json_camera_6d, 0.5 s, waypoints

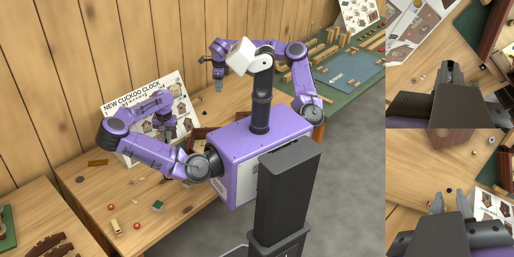R 127 -197 1783, 4 77 64, -21 63 -75, 28. L -113 47 1601, 4 77 64, 98 11 -19, 11. Base. Camera 2031, -5 -77 -64
{"right": {"position": [0.127, -0.197, 1.783], "rotation": [0.976, 0.103, -0.192, -0.213, 0.632, -0.745], "gripper": 0.028}, "left": {"position": [-0.113, 0.047, 1.601], "rotation": [0.215, -0.632, 0.745, 0.976, 0.106, -0.192], "gripper": 0.011}, "base": [0.000, 0.000, 0.000]}

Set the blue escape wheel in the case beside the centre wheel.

{"right": {"position": [0.124, -0.196, 1.780], "rotation": [0.976, 0.102, -0.193, -0.213, 0.634, -0.743], "gripper": 0.028}, "left": {"position": [-0.115, 0.048, 1.599], "rotation": [0.215, -0.636, 0.742, 0.976, 0.104, -0.193], "gripper": 0.000}, "base": [0.000, 0.000, 0.005]}
